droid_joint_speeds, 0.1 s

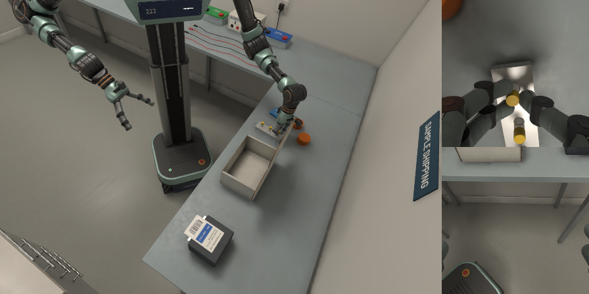R joints -46 50 137 47 -33 71, 328 -201 190, 53 53 -67, 71 -71 0, 126, tips 0 -75 146, 12 74 147, -12 74 147. L joints 10 23 79 23 -91 109, 468 400 48, 0 0 -100, 39 -92 0, 4, tips 0 11 146, 12 -10 147, -12 -8 147. Torso joints 881. Base. Camera 1029 -156 882, -53 25 -81, 33 94 7

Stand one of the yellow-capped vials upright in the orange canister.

[0.00, 0.00, 0.00, 0.00, 0.00, 0.00, 0.00, 0.000, 0.000, 0.000, 0.000, 0.000, 0.000, 0.000, 0.000, 0.000, 0.00, 0.00, 0.00, 0.00, 0.00, 0.00, 1.00, 0.000, -0.016, -0.007, 0.000, -0.010, -0.006, 0.000, -0.011, -0.007, 0.000, 0.000, 0.000, 0.00]
